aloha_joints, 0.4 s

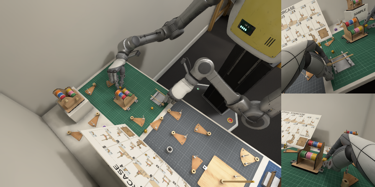R joints 8 28 1 102 78 -44 -21, 649 -269 43, 34 63 -70, 79 20 57, 1, tips 16 38 135, 17 62 136, 7 47 75, -11 44 67. L joints 19 5 -64 113 -26 -98 82, 477 -66 33, 19 -20 -96, -96 -26 -14, 0, tips 18 -39 122, 19 -63 123, 7 -47 73, -11 -44 65. Torso joints 748. Base. Camera 773 181 737, -24 -43 -87, -84 55 -4
[0.325, 0.082, -1.113, 1.978, -0.448, -1.708, 1.432, 0.00, 0.018, -0.039, 0.122, 0.019, -0.063, 0.123, 0.007, -0.047, 0.073, -0.011, -0.044, 0.065, 0.141, 0.483, 0.018, 1.779, 1.356, -0.777, -0.361, 0.01, 0.016, 0.038, 0.135, 0.017, 0.062, 0.136, 0.007, 0.047, 0.075, -0.011, 0.044, 0.067, 0.748, 0.000, 0.000, 0.000]

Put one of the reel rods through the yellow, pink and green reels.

[0.389, 0.079, -1.080, 1.902, -0.448, -1.653, 1.433, 0.00, 0.018, -0.043, 0.121, 0.019, -0.059, 0.122, 0.007, -0.047, 0.072, -0.011, -0.045, 0.064, 0.141, 0.483, 0.018, 1.778, 1.356, -0.777, -0.361, 0.00, 0.017, 0.043, 0.134, 0.018, 0.056, 0.135, 0.007, 0.047, 0.075, -0.011, 0.044, 0.067, 0.748, 0.000, 0.000, 0.000]
